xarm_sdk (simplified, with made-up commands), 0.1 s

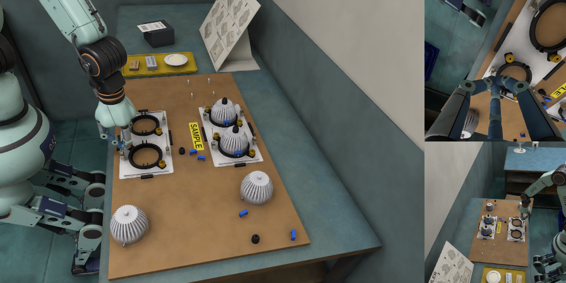R 290 -200 75, 0 0 -100, 100 -3 0, 0, tips 0 -5 146, 5 4 147, -5 4 147. Base. Camera 377 -807 637, 19 70 -69, 98 -22 4
arm.set_servo_cartesian([289.7, -199.8, 75.3, -179.8, -0.2, 88.5])
arm.set_gripper_position(0)
arm.move_thumb(0.0, -5.1, 145.7)
arm.move_index(5.2, 3.7, 147.1)
arm.move_middle(-5.5, 3.6, 146.9)
base.move(0.0, 0.0, 0.0)

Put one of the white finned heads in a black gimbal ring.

arm.set_servo_cartesian([289.7, -200.1, 75.5, -179.8, -0.2, 88.5])
arm.set_gripper_position(400)
arm.move_thumb(0.0, 32.3, 109.3)
arm.move_index(-39.1, -22.3, 84.0)
arm.move_middle(38.8, -22.0, 84.8)
base.move(0.2, 0.0, 0.0)
